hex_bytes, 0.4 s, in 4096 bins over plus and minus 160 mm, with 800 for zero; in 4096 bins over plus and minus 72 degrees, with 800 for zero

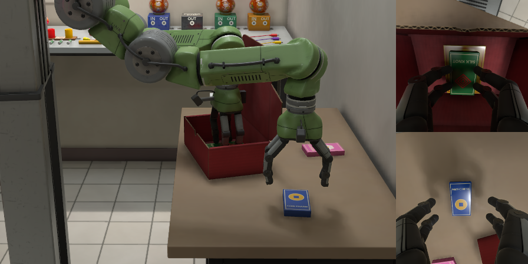R 210 552 1185, 0 100 0, -99 0 10, 99, tips 18 -58 147, 18 57 147, -18 57 147, -18 -57 147. L 72 582 1452, 1 100 0, -27 0 96, 39, tips 18 28 145, 18 -26 145, -18 -27 145, -18 31 145. Base. Camera 625, 0 36 93, 100 0 0

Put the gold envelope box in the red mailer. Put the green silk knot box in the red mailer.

7F77FB8BB8008008004F88008728018007BC8018007B980280083F8018037FC7F7800800800D0E80083280B8007BC8178007BB816800836811800800800
